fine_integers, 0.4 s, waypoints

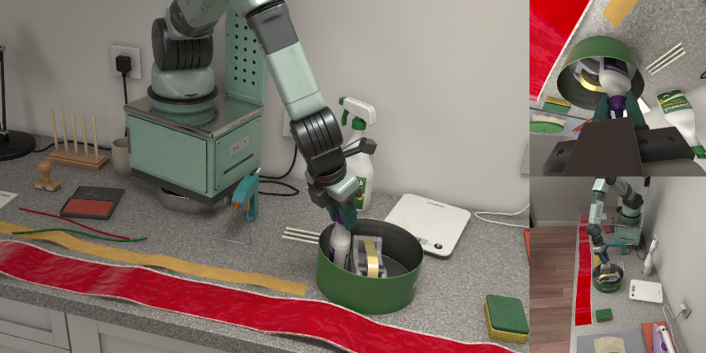R 95 446 151, -39 14 -91, -34 -94 0, 29. Camera 1022 834 774, -75 -46 -48, -54 84 4
9490,44638,15075,-29527,5168,6500,2884

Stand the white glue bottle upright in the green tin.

9482,44630,15058,-29534,5164,6509,5384
